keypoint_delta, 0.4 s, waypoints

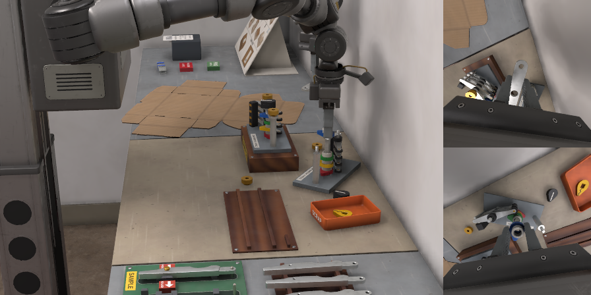R 238 605 1621, 0 100 0, -12 0 -99, 30. L 249 543 1844, 0 100 0, 84 0 -54, 23. Base. Camera 730, -1 37 93, 100 2 0

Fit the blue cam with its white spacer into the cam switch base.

R500510500500501494501501507 L500499500491501505508501495 B500500500
